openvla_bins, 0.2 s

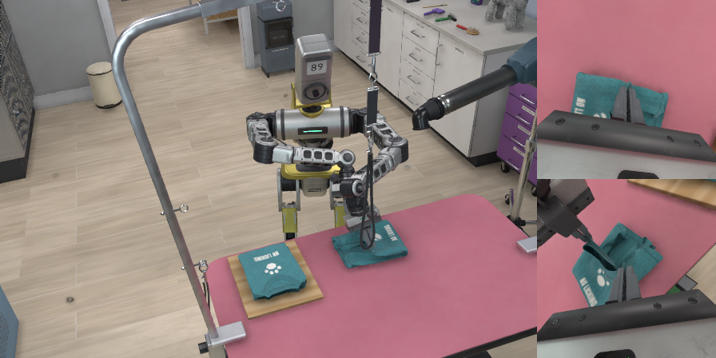R 289 133 1885, 6 98 -18, -88 13 45, 3. L 339 215 1766, 35 89 28, -93 37 -2, 3. Base. Camera 2189, -8 -82 -57

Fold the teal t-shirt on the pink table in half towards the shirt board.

115 142 132 135 151 138 6 115 141 132 128 132 125 7 128 128 128
